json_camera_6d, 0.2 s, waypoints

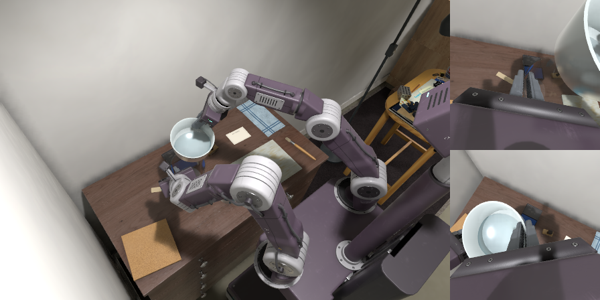R -96 -91 1029, -50 33 80, 23 -84 49, 8. L -180 76 1053, -29 -19 94, 89 -41 19, 10. Camera 1098, 6 -60 -79
{"right": {"position": [-0.096, -0.091, 1.029], "rotation": [-0.833, -0.432, -0.346, 0.230, -0.838, 0.494], "gripper": 0.008}, "left": {"position": [-0.180, 0.076, 1.053], "rotation": [-0.351, -0.890, -0.290, 0.889, -0.414, 0.194], "gripper": 0.010}}

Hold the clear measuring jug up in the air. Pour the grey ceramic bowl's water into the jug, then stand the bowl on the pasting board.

{"right": {"position": [-0.096, -0.092, 1.028], "rotation": [-0.830, -0.438, -0.346, 0.232, -0.834, 0.501], "gripper": 0.005}, "left": {"position": [-0.155, 0.083, 1.048], "rotation": [-0.346, -0.892, -0.290, 0.896, -0.406, 0.178], "gripper": 0.007}}
